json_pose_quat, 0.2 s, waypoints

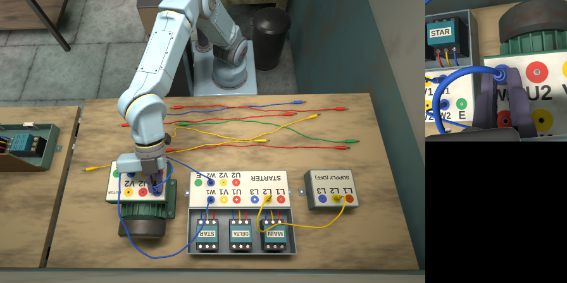R -142 -605 177, 4 -68 -73, -100 -8 2, 10. Base. Camera 13 -753 779, -3 40 -92, 100 -1 -4
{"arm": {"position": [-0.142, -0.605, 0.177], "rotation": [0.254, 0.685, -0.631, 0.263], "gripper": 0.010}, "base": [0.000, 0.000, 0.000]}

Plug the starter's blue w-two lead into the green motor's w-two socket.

{"arm": {"position": [-0.143, -0.606, 0.169], "rotation": [0.245, 0.686, -0.634, 0.258], "gripper": 0.000}}
